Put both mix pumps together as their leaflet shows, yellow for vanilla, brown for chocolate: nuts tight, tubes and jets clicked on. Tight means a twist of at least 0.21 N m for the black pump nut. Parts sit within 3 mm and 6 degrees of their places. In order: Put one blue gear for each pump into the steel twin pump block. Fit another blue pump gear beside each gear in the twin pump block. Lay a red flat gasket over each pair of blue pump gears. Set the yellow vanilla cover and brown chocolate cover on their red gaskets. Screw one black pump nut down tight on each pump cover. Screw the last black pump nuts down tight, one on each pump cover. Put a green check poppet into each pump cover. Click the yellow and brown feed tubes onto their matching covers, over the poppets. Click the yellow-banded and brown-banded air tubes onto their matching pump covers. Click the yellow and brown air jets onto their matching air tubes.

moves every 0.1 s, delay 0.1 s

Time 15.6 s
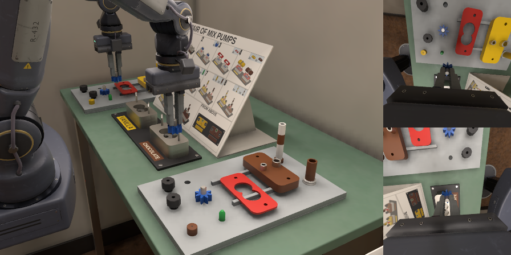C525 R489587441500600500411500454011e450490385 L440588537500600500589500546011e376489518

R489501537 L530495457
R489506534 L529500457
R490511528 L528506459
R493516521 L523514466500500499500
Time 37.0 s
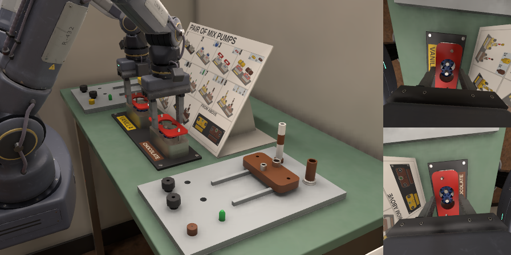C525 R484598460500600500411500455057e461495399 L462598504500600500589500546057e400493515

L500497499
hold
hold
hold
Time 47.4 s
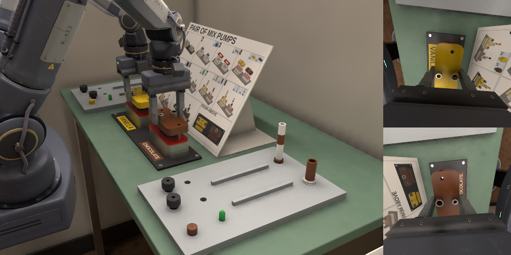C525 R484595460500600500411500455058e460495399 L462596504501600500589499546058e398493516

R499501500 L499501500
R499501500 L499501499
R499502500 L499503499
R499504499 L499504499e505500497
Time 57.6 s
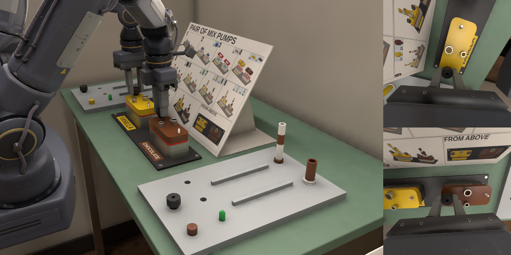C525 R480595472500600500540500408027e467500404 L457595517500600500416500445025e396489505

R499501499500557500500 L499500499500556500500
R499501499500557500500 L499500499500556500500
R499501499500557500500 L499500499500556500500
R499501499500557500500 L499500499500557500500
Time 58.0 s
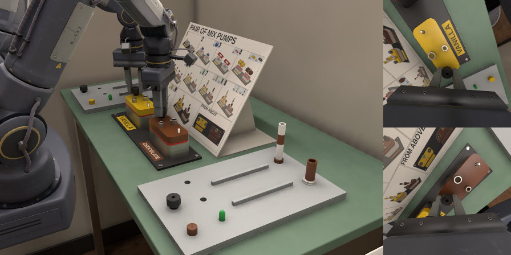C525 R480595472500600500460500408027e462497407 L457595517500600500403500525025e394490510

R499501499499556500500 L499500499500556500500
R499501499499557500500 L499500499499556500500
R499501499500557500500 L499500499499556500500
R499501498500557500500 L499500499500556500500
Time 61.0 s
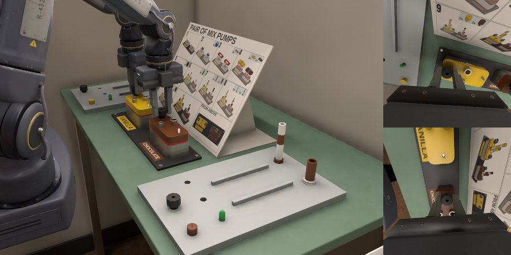C525 R480595472500600500588500547029e436490426 L457595517500600500560500420025e390498531

R500500500
R500500500500499500500 L500499499500499500500
R499500499500487500500 L500499499500486500500
R499500499500471500500 L500499499500470500500
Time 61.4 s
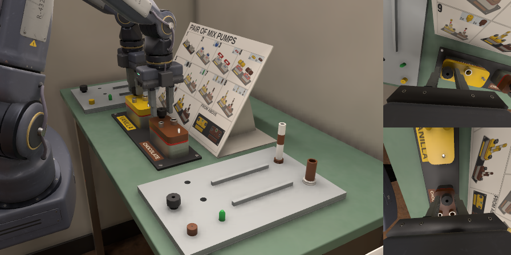C525 R480595472500600500588500547035e436490426 L457595517500600500561500421035e390498531

R499500498500457500500 L499499499500456500500
R499500499500448500500 L499499499501448500500
R499500499500444500500 L499499498501444501500
R500500499500444500500 L500500499500444500500
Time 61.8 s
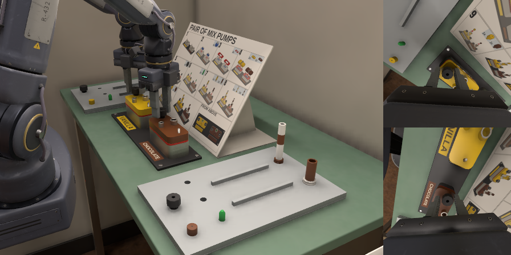C525 R480595472500600500548500587035e441490422 L457595517500600500594500467035e391496528

R500499499500444500500 L500500499500445500500
R499499500500444500500 L499499499500444500500
R499499499500445500500 L499499499500444500500
R499500499500445500500 L499499500500444500500
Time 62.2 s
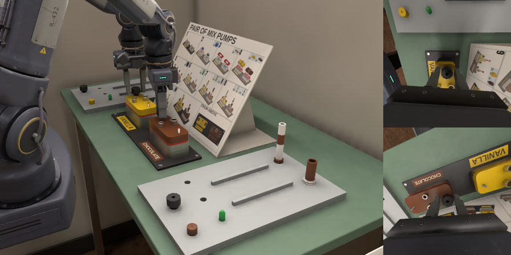C525 R480595472500600500468500595035e447491417 L457595517500600500588500547035e392494524

R500500499500444500500 L499499499500445500500
R500500500500444500500 L499499499500445500500
R499499500500445500500 L499500499500444500500
R499499499500444500500 L499500499500443500500
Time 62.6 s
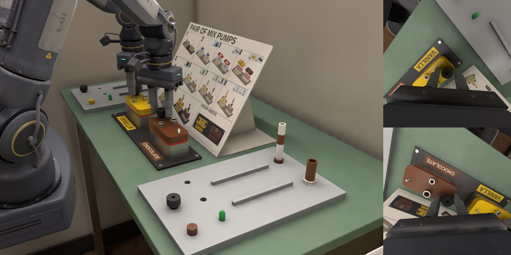C525 R480595472500600500409500542035e453492413 L457595517500600500527500596035e392492520

R499499499500445500500 L500499499500445501500
R499500499500443500500 L500499499500444501500
R499500500500443500500 L499500500500443500500
R499500499500445500500 L499500500500445500500
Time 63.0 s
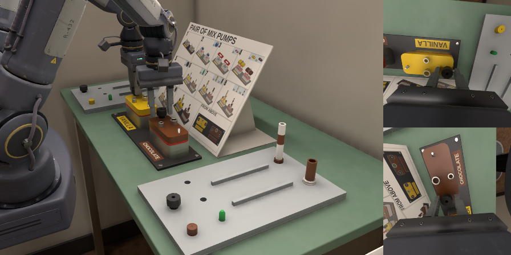C525 R480595472500600500408500461035e458494409 L457595517499600499447500585035e394491515

R499499500500445500500 L499499499500445500500
R500499500500445500500 L499499499500445500500
R500499499500443500500 L499499499501443500500
R499500499500445500500 L499499499501445500500
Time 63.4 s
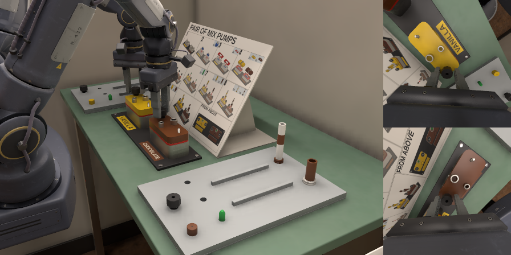C525 R480595472500600500465500406035e463497406 L457595517500600499402500519035e394490511

R499500499500449500500 L500499499500449500500
R499500500500456500500 L499500500500456500500
R499499500500472500500 L499500500500472500500
R499499499500489500500 L499499499500489500500
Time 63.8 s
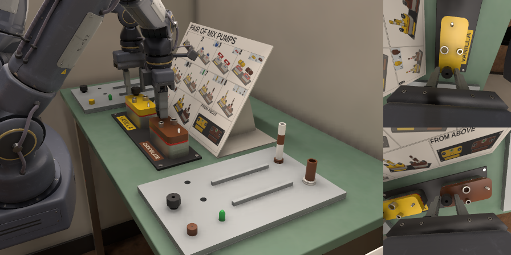C525 R480595472500600500538500408035e468500404 L457595517500600500415500447035e396489505

hold
hold
R499499500500501500465 L499500500500500500465
hold
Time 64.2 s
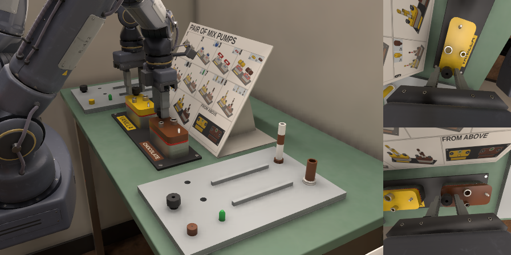C525 R480595472500600500547500412035e468501404 L457595517500600500421500439035e396489505

hold
hold
L499499499
hold
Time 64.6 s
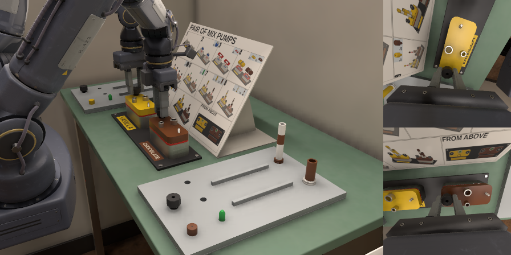C525 R480595472500600500546500411027e468501404 L457595517500600500421500439025e396489505

R500500499500501500500 L499499499500502500500
R500500499500513499500 L499499499500514500500
R500500499500530499500 L499499499500530500500
R500500499500544500500 L499499499500544500500
R500500499500552500500 L499499499500552500500
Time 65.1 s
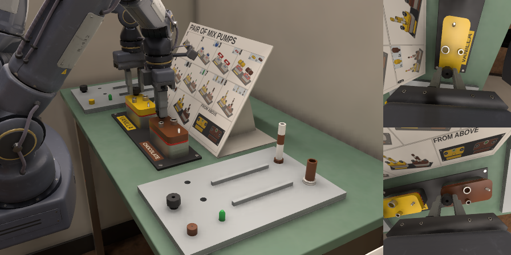C525 R480595472500600500527500404027e467500404 L457595517500600500410500457025e396489506

R500500499500555499500 L499499499500555499500
R500500499500555499500 L499499499500555499500
R500500499500557499500 L499499499500557500500
R500500498500556500500 L499499499500555500500
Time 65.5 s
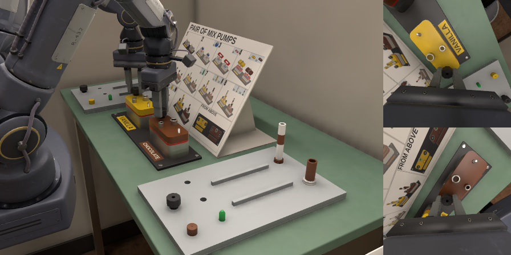C525 R480595472500600500451500413027e462497407 L457595517500600500406500533025e394490511

R499500498500556500500 L499499499500556500500
R499500498500556500500 L499499499500557500500
R499500498499557500500 L499499499500557500500
R499500498499557500500 L499499499499556500500
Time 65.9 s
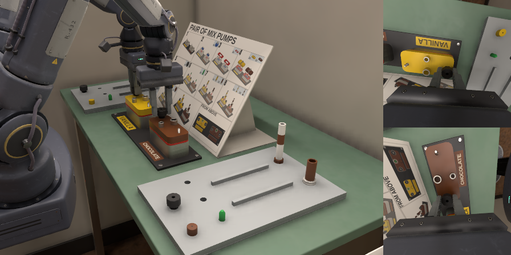C525 R480595472500600500403500475027e457494410 L457595517500600500460500591025e393491516

R499500498499557500500e485495512 L499499499499556500500
R499500498499556500500 L499499499500556500500
R499500498500555500500 L499499499500556500500
R499500498500556500500 L499499499499556500500
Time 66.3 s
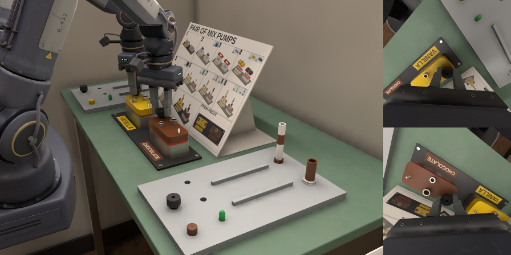C525 R480595472500600500417500555027e451492414 L457596517500600500540500592025e392493520

R498500498499556500500 L499499499499556500500
R498500498499556500500 L499499499499556500500
R498500498500555500500 L499499499499555500500
R498500499500557500500 L499499499499557500500
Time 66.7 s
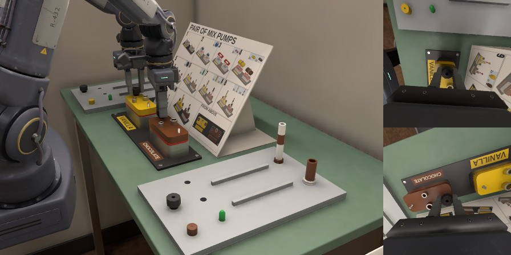C525 R480595472500600500482500598027e446491418 L457596517500600500594500534025e392495524

R498500499500557500500 L499499499500557500500
R498500499500555500500 L499499499500555500500
R498500499500550500500 L499499499500550500500
R498500499500544500500 L499499499500544500500
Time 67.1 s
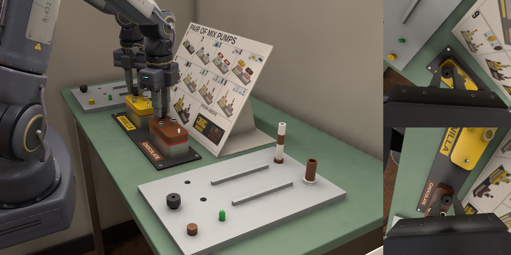C525 R480595472500600500561500579027e440490423 L457596517500600500589500453025e391497529

R498500499500529500500 L499499499500529500500
R499500499500511500500 L499499499500511500500
hold
hold
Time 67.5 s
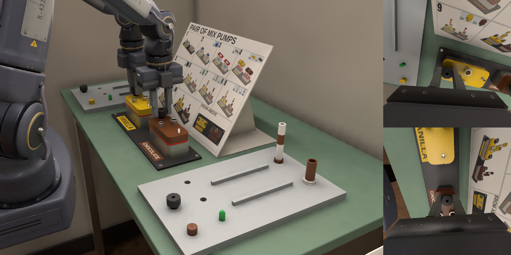C525 R480595472500600500589500546027e437490426 L457596517500600500561500421025e390498531

R499500499500500500514 L499499499500500500515
R499500499500500500508 L499499499500500500510
hold
hold
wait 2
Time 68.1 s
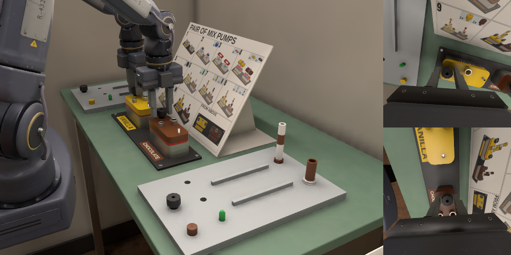C525 R480596472500600500589500546035e437490426 L457596517500600500561500421035e390498531

R499499500500493500500 L500499500500494500500
R499499500500478500500 L500499500500478500500
R500499499500463500500 L500499499500463500500
R500499498500452500500 L499499498500452500500
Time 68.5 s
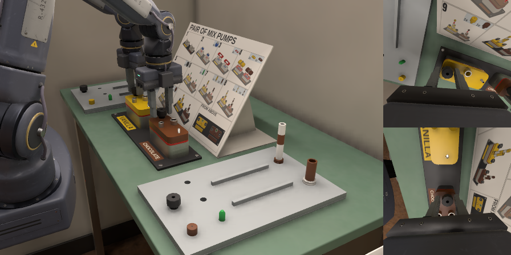C525 R480596472500600500581500558035e438490425 L457596517500600500571500430035e390498530

R499500499500447500500 L499500499500447500500
R499500499500444500500 L499500499500444500500
R500499499500444500500 L500499499500444500500
R500499499500444500500 L500499499500444500500
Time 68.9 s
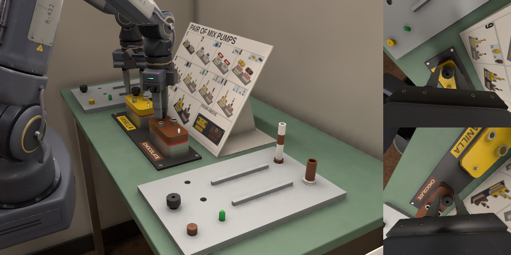C525 R480596472500600500519500598035e444491420 L457596517500600500600500497035e391495526

R499499500500443500500 L499499499500443500500
R499499499500444500500 L499499499500444501500
R499499499500445500500 L499499499500445501500
R499500499500445501500 L500500499500445500500
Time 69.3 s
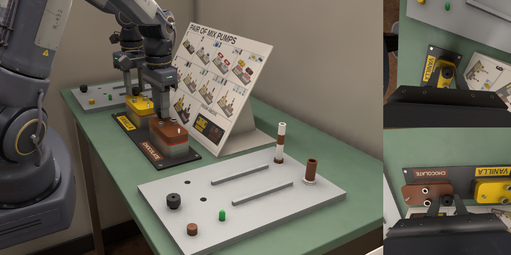C525 R480595472500600500441500581035e450492415 L457596517500600500570501572035e392493522

R499500500500445500500 L499500499500445500500
R500500500500444500500 L499499499500444500500
R499499499500445500500 L499499500501445500500
R499499499500445500500 L500499499500445500500
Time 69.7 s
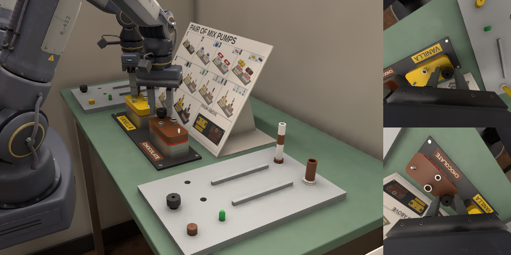C525 R480596472500600500401500511035e455493412 L457596517500600499495501600035e393492518

R499500499500445500500 L499499499500444500500
R500500499500444500500 L499499500500443500500
R500499500500444500500 L499500499500445500500
R499499500500443500500 L500500499500443500500
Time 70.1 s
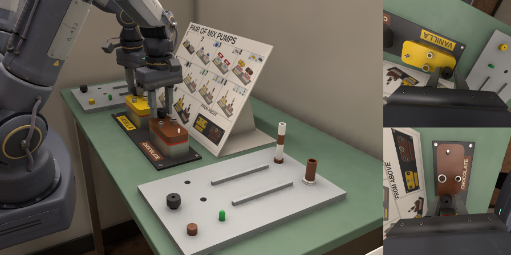C525 R480596472500600500423500436035e460496408 L457595517500600500424500565035e394490513

R499500499500444500500 L499499499500443500500
R499500499500445500500 L499499500500445500500
R499499499500447500500 L499499500500447500500
R499499500500452500500 L500500499500453500500
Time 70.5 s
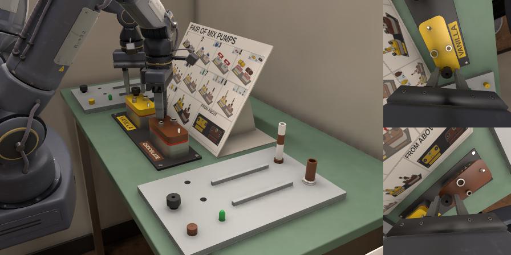C525 R480596472500600500495500400035e465499405 L457596517500600500401500487035e395489508

R499500500500462500500 L499499499500462500500
R499500500500480500500 L499499500500480500500
L499499500
hold
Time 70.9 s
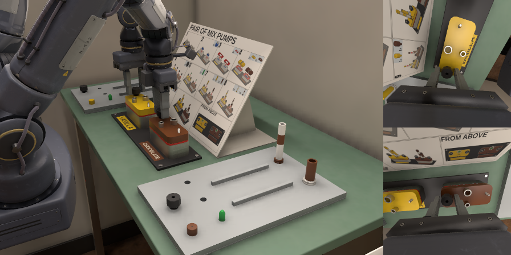C525 R480596472500600500547500412035e468501404 L457595517500600500421500439035e396489505

hold
R499499499501501500465 L499500499500500500465
hold
R499499499500500500500
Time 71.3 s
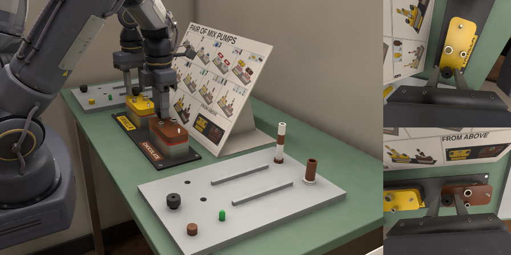C525 R480596472500600500546500411033e468501403 L457596517500600500421500439035e396489505

L499499500
hold
hold
R500499499500506500500 L499499499500507500500
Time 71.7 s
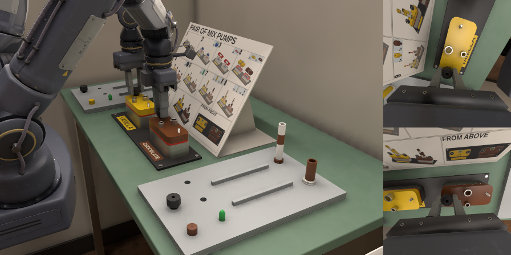C525 R480596472500600500547500412027e468501403 L457596517500600500421500439025e396489505

R500499499500522500500 L499499499500522500500
R500499499500537500500 L499499499500537500500
R500499499500548500500 L499499499500548500500
R500499499500554500500 L499499499500553500500
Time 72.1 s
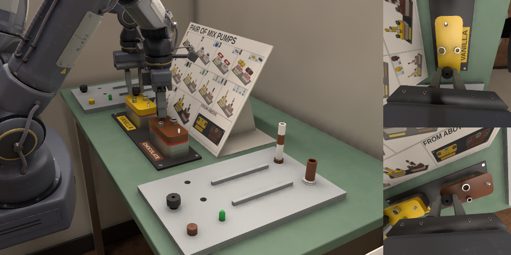C525 R480596472500600500511500401027e467500404 L457596517500600500404500473025e396489507

R500499499500556500500 L499499499500556500500
R500499499500557500500 L499499499500556500500
R500499498500557500500 L499499499500556500500
R500499498499556500500 L499499499500555500500
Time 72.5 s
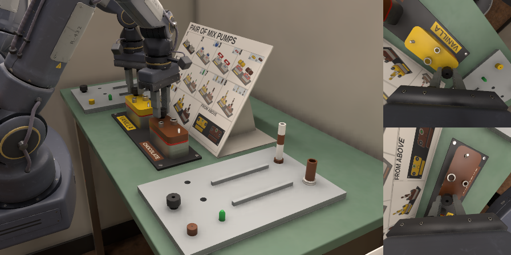C525 R480596472500600500434500425027e462497407 L457596517500600500414500552025e394490512

R500499498499556500500e486493510 L499499499500555500500
R499499498500557500500 L499499499500557500500
R499499498500556500500 L499499499500556500500
R499499498499556500500 L499499499500556500500
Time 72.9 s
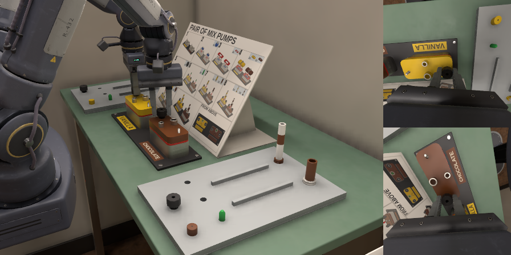C525 R480596473500600500400500497027e456494411 L457596517500600500480500598025e393491517

R499499498499555500500 L499499499499555500500
R499499498500556500500 L499499499499556500500
R498499498500556500500 L499499499499556500500
R498499498500556500500 L499499499499556500500
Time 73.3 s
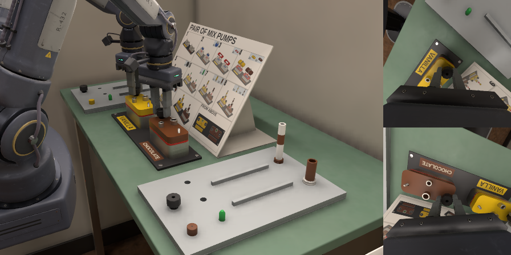C525 R480596472500600500429500570027e451492414 L457596517500600500557500582025e392493521

R498499498500557500500 L499499499499556500500
R498499498500557500500 L499499499499557500500
R498499498500556500500 L499499499499556500500
R498499499500555500500 L499499499500555500500
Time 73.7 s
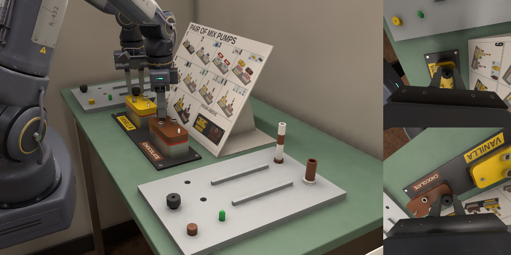C525 R480596472500600500504500600027e446491419 L457596517500600500599500512025e392495525

R498499499500555500500 L499499499500555500500
R498499499500554500500 L499499499500554500500
R498499499500549500500 L499499499500549500500
R498499499500537500500 L499499499500537500500
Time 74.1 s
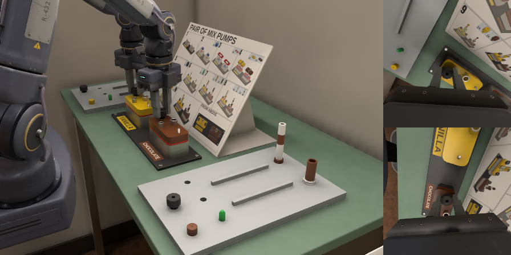C525 R480596472500600500574500567027e440490423 L457596517500600500579500439025e391497529

R498499499500520500500 L499499499500520500500
hold
hold
R498499500500499500515 L499499499500500500514
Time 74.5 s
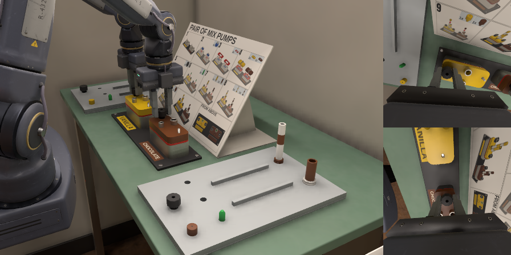C525 R480596472500600500589500546027e437490426 L457596517500600500561500420025e390498531

R498499500500499500508 L499499499500500500510
hold
hold
hold
R500500499
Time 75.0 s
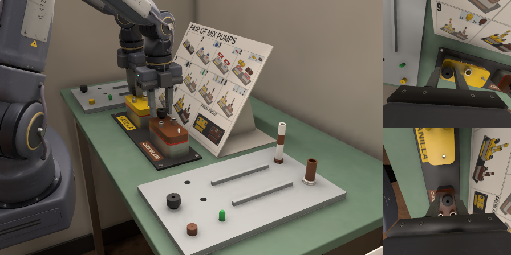C525 R480596472500600500589500546035e437490426 L457596517500600500560500420035e390498531

R500500499500499500500 L500499499500498500500
R500500499500486500500 L499499499500486500500
R500499499500470500500 L499499499500470500500
R500499499500457500500 L500499499500457500500
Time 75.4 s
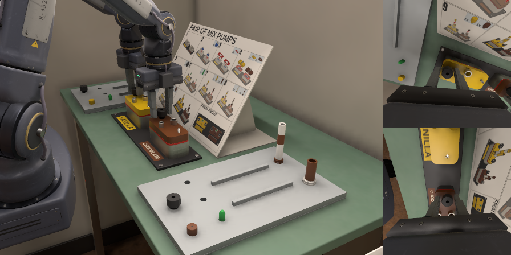C525 R480596472500600500581500558035e438490425 L457596517500600500571500430035e391498531

R499499499500449500500 L500499499500449500500
R499500499500444500500 L499499499500445500500
R499499498500445500500 L499500499500445500500
R500499499500444500500 L499500499500444500500
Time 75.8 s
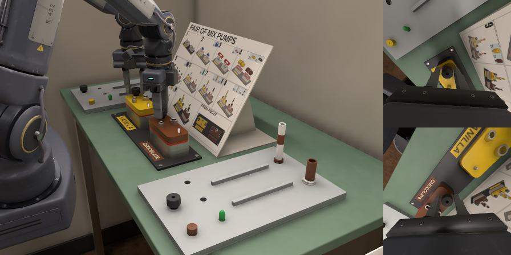C525 R480596472500600500520500598035e443490421 L457596517500600500600500497035e391496527

R500499499500444501500 L499499499500444501500
R499500499500443501500 L499499499500443501500
R499500499500444500500 L500499500500444500500
R499499499500444500500 L500499500500444500500
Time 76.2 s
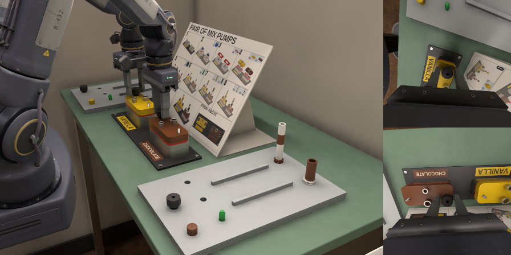C525 R480596472500600500442500581035e450492416 L457596517499600500570501571035e392494523

R499499500500444500500 L499499499500443500500
R500499500500444500500 L499499499501443500500
R500500499500444500500 L499499499500444500500
R499500499500444500500 L500500499500444500500
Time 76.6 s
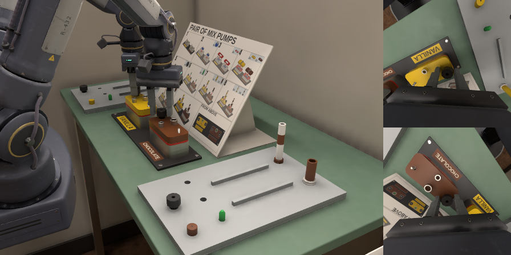C525 R480596472500600500401500512035e455493412 L457596517500600500495500600035e393492518

R499500499500444500500 L500500500500444500500
R499499499500444500500 L499499499500444500500
R499499499500443500500 L499499499500444500500
R499499500500445500500 L499499499500445500500
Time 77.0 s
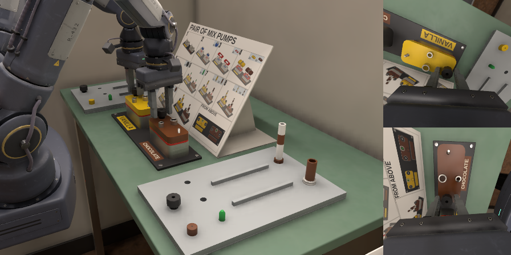C525 R480596472500600500424500436035e460496409 L457596517500600500424500565035e394490514

R500500500500444500500 L499499500500444500500
R500500499500444500500 L499499500500443500500
R499499499500445500500e509506495 L499500499500445500500
R499499500500449500500 L499500499500449500500
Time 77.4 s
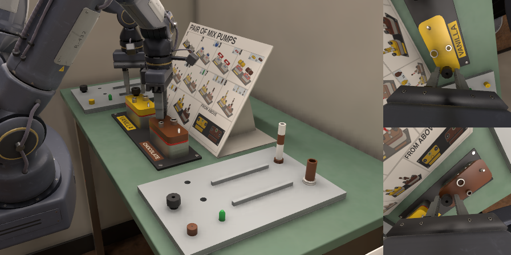C525 R480596472500600500494500400035e465498406 L457596517500600500401500488035e395489509

R499499500500455500500 L499500499500455500500
R499500499500472500500 L500499500500472500500
R499500499500489500500 L499499500500489500500
R499499500500498500500
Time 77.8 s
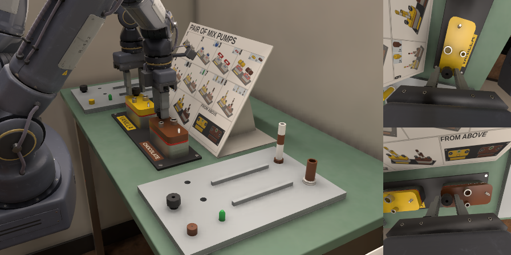C525 R480596472500600500546500411035e468500404 L457596517500600500420500440035e396489505

hold
R499499500500500500465 L500499499500500500465
hold
hold
hold
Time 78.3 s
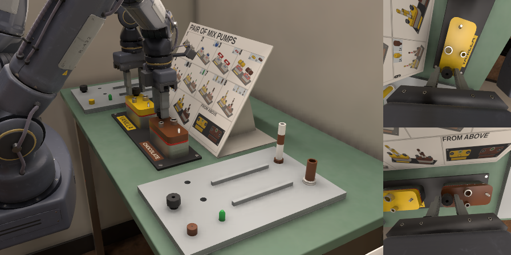C525 R480596472500600500547500412028e468501404 L457596517500600500421500439035e396489504

hold
hold
R499500499500501500500 L498500500500501500500
R499500499500513500500 L498500500500512500500
